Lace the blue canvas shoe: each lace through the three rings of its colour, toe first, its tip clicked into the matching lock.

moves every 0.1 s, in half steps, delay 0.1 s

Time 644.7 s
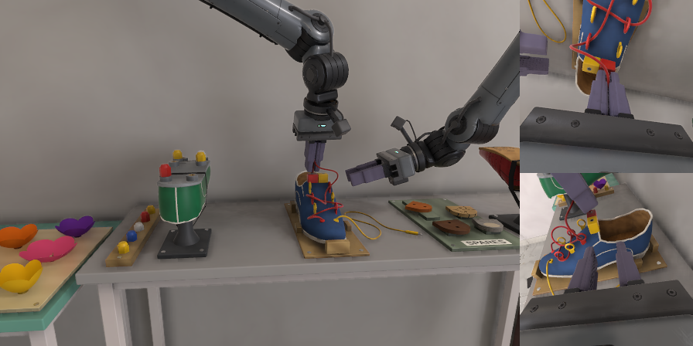C514 R554551443405531503503500600030e628460393 L532544439495594533401499485006e468445404

hold
L501502498
hold
hold
L501500498498500499500
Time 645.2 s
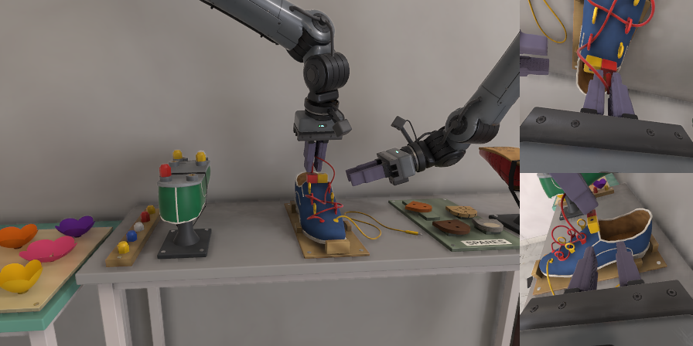C514 R554551443405531503503500600030e628460393 L532544439495594533401500485012e468445404

L501498498495500497500
L502494501488500497500
L502488501479500497500
L500484500473500496500
R500500500 L501482498471500495500
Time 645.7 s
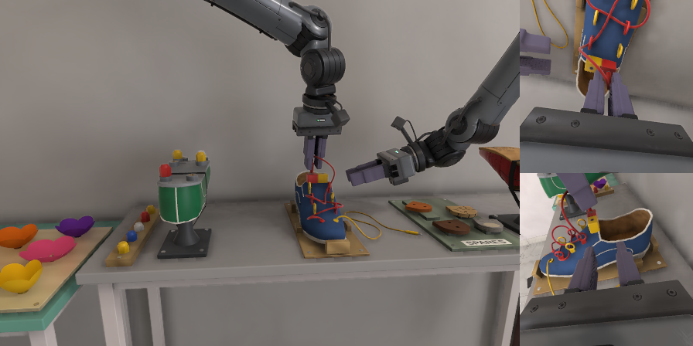C514 R554551443405531503503500600030e628460393 L532541439497598518401500485012e468444405

L501482498471500495500
L500486500477500498500
L500490500484500497500
L501496498492500498500
hold
